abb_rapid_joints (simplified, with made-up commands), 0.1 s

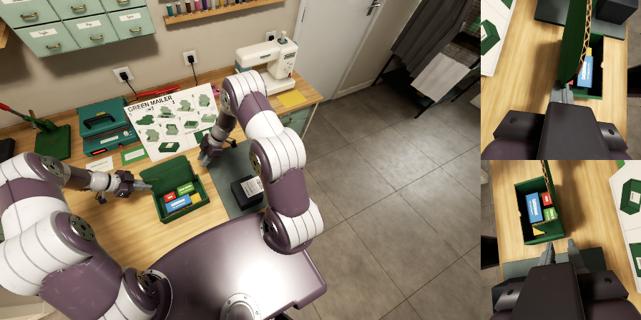R joints 1 43 22 90 58 41 -140, 476 -70 165, 0 56 -83, 100 -1 -1, 28. L joints 17 45 33 75 49 52 -146, 472 177 142, 0 -62 -79, -100 -1 1, 3. Torso joints 789. Base. Camera 7 -32 871, 48 -23 -85, -43 -90 0
T_ROB_R: MoveAbsJ [0.7,43.4,21.8,90.0,57.8,41.5,-140.2], v10, fine, tool0;
T_ROB_R: g_MoveTo 27.8;
T_ROB_L: MoveAbsJ [17.2,45.0,32.6,75.2,48.5,51.9,-145.8], v10, fine, tool0;
T_ROB_L: g_MoveTo 3.3;
Set_torso [788.8];
Set_base [0.0,0.0,0.0];

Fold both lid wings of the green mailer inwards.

T_ROB_R: MoveAbsJ [-6.2,40.7,13.9,90.0,39.7,38.6,-115.7], v400, fine, tool0;
T_ROB_L: MoveAbsJ [17.1,45.2,32.5,75.1,48.4,52.0,-145.5], v10, fine, tool0;
T_ROB_L: g_MoveTo 0.0;
